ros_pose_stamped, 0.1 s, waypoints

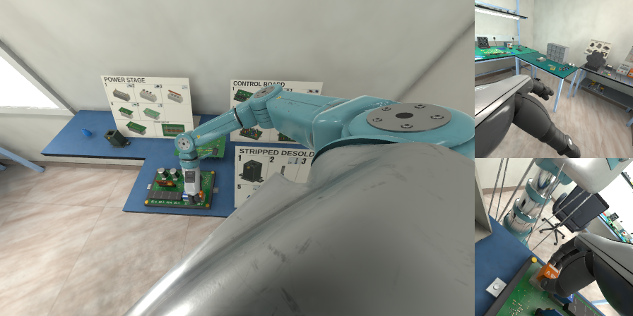R 361 -98 850, -1 1 -100, -69 72 1, 23, tips 15 28 124, 21 65 125, 5 66 125. L 421 297 1185, 76 11 -64, 15 -99 0, 96, tips 15 12 123, 21 -106 124, 4 -106 125. Base. Head -44 56. Camera 90 -49 1448, 40 -38 -83, -69 -72 0
right_pose: {position: {x: 0.3608, y: -0.0985, z: 0.8496}, orientation: {x: 0.371, y: -0.928, z: -0.006, w: 0.005}}
right_gripper: {position: 0.0226}
right_thumb: {thumb_x: 0.0146, thumb_y: 0.0280, thumb_z: 0.1240}
right_index: {index_x: 0.0210, index_y: 0.0652, index_z: 0.1249}
right_middle: {middle_x: 0.0046, middle_y: 0.0659, middle_z: 0.1247}
left_pose: {position: {x: 0.4205, y: 0.2968, z: 1.1847}, orientation: {x: -0.904, y: -0.066, z: -0.421, w: 0.030}}
left_gripper: {position: 0.0960}
left_thumb: {thumb_x: 0.0152, thumb_y: 0.0120, thumb_z: 0.1231}
left_index: {index_x: 0.0212, index_y: -0.1056, index_z: 0.1243}
left_middle: {middle_x: 0.0041, middle_y: -0.1062, middle_z: 0.1253}
base: {forward: 0.0000, left: 0.0000, turn_left: 0.000}
head: {pan: -0.762, tilt: 0.979}

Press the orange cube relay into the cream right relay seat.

right_pose: {position: {x: 0.3605, y: -0.0987, z: 0.8485}, orientation: {x: 0.374, y: -0.927, z: -0.010, w: 0.006}}
right_gripper: {position: 0.0080}
right_thumb: {thumb_x: 0.0176, thumb_y: 0.0490, thumb_z: 0.1180}
right_index: {index_x: 0.0200, index_y: 0.0523, index_z: 0.1209}
right_middle: {middle_x: 0.0041, middle_y: 0.0598, middle_z: 0.1229}
left_pose: {position: {x: 0.4199, y: 0.2959, z: 1.1841}, orientation: {x: -0.904, y: -0.066, z: -0.421, w: 0.030}}
base: {forward: 0.0000, left: -0.0005, turn_left: 0.000}
head: {pan: -0.753, tilt: 0.976}
